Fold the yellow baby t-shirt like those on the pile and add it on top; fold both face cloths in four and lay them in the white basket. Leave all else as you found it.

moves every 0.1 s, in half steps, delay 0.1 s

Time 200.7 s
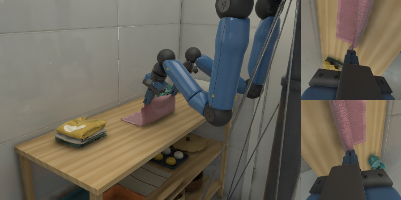C518 R529603599466591524426458553005e619585570 L495600553468592523574540446003e559585485

R481504515495500493500 L477500514495500493500
R479504514495500493500 L475502516495500493500
R479506516495500493500 L474502518494500491500
R478506518495500493500 L474504520492500490500
R476510518495500493500 L472510521490500488500
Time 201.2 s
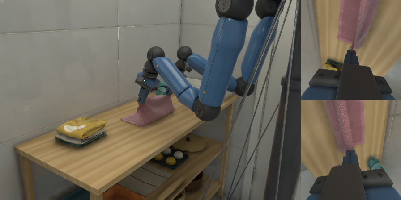C518 R523604604472594520424466555005e610584572 L488601558475595518577531444003e551584493

R474514520494500491500 L469516523488500486500
R474520520494500491500 L469522523489500484500
R474524520494500491500 L469526523489500484500
R476526520492500490500 L472530521489500484500
R480526519492500490500 L474530522488500486500
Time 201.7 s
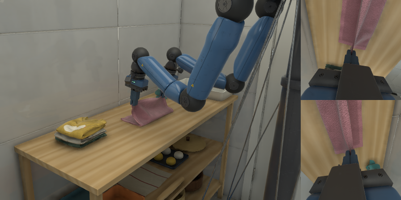C518 R516610609481597514421476556005e599581577 L480607564489599508580514442003e539579505

R483524515494500491500 L476528518490500486500
R486522512496500491500 L481524515490500486500
R486520510495500493500 L483522513490500488500
R488520510497500495500 L484522511492500488500
R488518510497500495500 L486522512492500488500
